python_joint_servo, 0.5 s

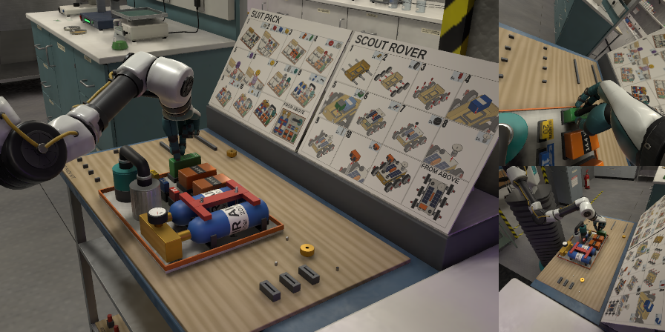R joints 17 28 92 44 -75 -26, 513 -348 66, 0 0 -100, 89 46 0, 16, tips 11 30 124, 24 62 125, 4 60 124, -9 40 59, -22 40 53. Torso joints 445. Base. Camera -397 -997 535, 81 41 -42, 45 -89 0
arm.servo_j([0.296, 0.491, 1.604, 0.775, -1.308, -0.451])
arm.gripper.move(0.016)
arm.move_thumb(0.011, 0.030, 0.124)
arm.move_index(0.024, 0.062, 0.125)
arm.move_middle(0.004, 0.060, 0.124)
arm.move_ring(-0.009, 0.040, 0.059)
arm.move_little(-0.022, 0.040, 0.053)
torso.move(0.445)
base.move(0.000, 0.000, 0.000)

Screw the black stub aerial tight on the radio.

arm.servo_j([0.297, 0.491, 1.602, 0.775, -1.308, -0.453])
arm.gripper.move(0.026)
arm.move_thumb(0.015, 0.026, 0.125)
arm.move_index(0.023, 0.067, 0.126)
arm.move_middle(0.005, 0.068, 0.125)
arm.move_ring(-0.010, 0.040, 0.065)
arm.move_little(-0.021, 0.039, 0.058)
base.move(0.000, 0.000, -0.001)
